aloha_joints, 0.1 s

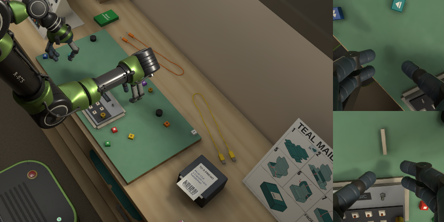R joints -5 11 76 39 -85 91, 523 -117 83, -1 -1 -100, 1 -100 1, 31, tips 0 -25 146, 12 23 146, -12 24 147. L joints -4 -17 107 27 -59 136, 403 157 92, 0 0 -100, 76 -65 0, 33, tips 0 26 146, 12 -25 147, -12 -24 146. Torso joints 804. Base. Camera -7 -851 1215, 42 42 -80, 80 -60 10
[-0.068, -0.296, 1.860, 0.464, -1.023, 2.375, 0.26, 0.000, 0.026, 0.146, 0.012, -0.025, 0.147, -0.012, -0.024, 0.146, -0.080, 0.183, 1.332, 0.687, -1.491, 1.595, 0.24, 0.000, -0.025, 0.146, 0.012, 0.023, 0.146, -0.012, 0.024, 0.147, 0.804, 0.000, 0.000, 0.000]

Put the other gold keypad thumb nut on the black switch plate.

[-0.067, -0.296, 1.861, 0.464, -1.023, 2.374, 0.26, 0.000, 0.025, 0.146, 0.012, -0.025, 0.147, -0.012, -0.025, 0.147, -0.099, 0.296, 1.139, 0.645, -1.107, 1.938, 0.26, 0.000, -0.026, 0.146, 0.012, 0.024, 0.146, -0.012, 0.025, 0.147, 0.804, 0.000, 0.000, 0.000]
